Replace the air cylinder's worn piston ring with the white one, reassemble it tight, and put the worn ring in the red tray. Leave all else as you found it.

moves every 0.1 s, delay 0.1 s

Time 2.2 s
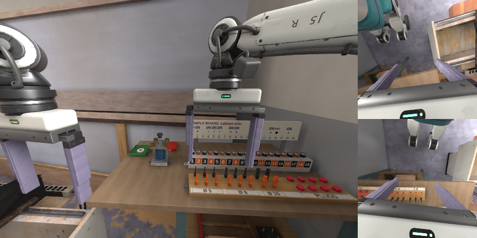C514 R525544314500600500401500517128e573490258 L437553298500600500401500517128e382503250 E510514

hold
R500498500 L500498500
R500493500e500493500 L500493500e500493500
R500486500e500485500 L500486500e500485500
R500479500e500480500 L500479500e500480500
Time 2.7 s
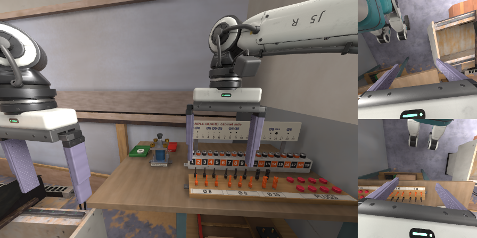C514 R525544314500600500401500517128e573490258 L437553298500600500401500517128e383503250 E510514

R500475500e499479500 L500475500e501478500
R500475500e499479500 L500475500e501477500
R500477500e499479500 L500477500e501478499
R500481500e500480500 L500481500e500480500
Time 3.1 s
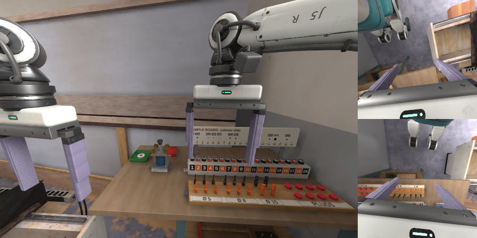C514 R525542314500600500401500517128e573490258 L437551298500600500401500517128e383502250 E510514

R500482500e500480500 L500482500e499481500
R500480500e500480500 L500480500e500480500
R500479500e500480500 L500479500e500480500
R500480500e500480500 L500480500e500480500
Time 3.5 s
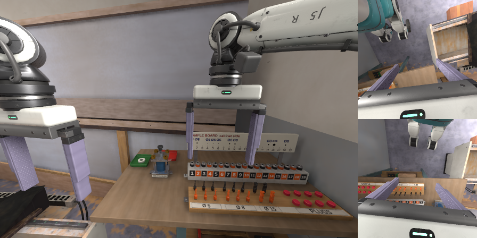C514 R525542314500600500401500517128e573490258 L437551298500600500401500517128e383502250 E510514

R500481500e500480500 L500481500e500480500
R500481500e500480500 L500481500e500480500
R500482500e501480500 L500482500e499481500
R500486500e502480500 L500487500e498482501
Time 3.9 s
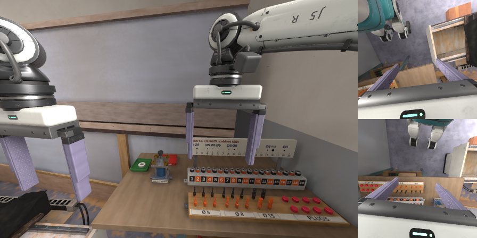C514 R525543314500600500401500517128e573490258 L437552298500600500401500517128e383503250 E510514

R500493500e502488500 L500494500e498490501
hold
hold
hold
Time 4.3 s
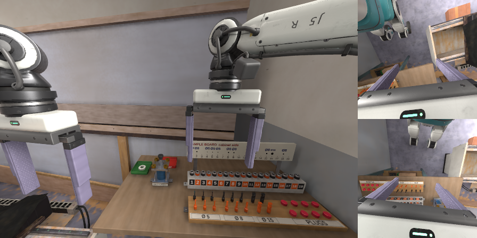C514 R525544314500600500401500517128e573490258 L437554298500600500401500517128e382503250 E510514

hold
L500499500
B503500504
B508500515
B516500529
